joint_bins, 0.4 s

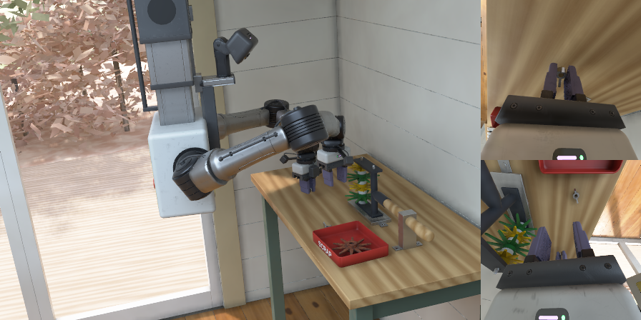R joints 121 29 -118 110 -68 71 -43, 472 -110 161, 1 0 -100, -92 -40 -1, 40. L joints 87 36 -94 121 85 -86 28, 418 108 50, 0 0 -100, 84 54 0, 16. Torso joints 529. Base. Camera 112 -1828 868, 4 94 -33, 99 -7 -10

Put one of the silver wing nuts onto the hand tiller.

109 135 108 156 90 101 128 109 149 109 144 94 157 112 123 0 128 128 128 128
